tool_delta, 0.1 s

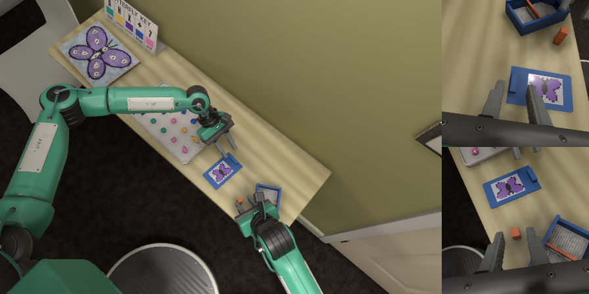R 69 930 162, -30 76 57, 88 0 47, 32. L 25 950 339, 46 72 -51, -74 0 -67, 32. Base. Camera 1006, 0 94 35, 100 0 0

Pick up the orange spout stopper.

R501499503500500500500 L500500500 B500500500
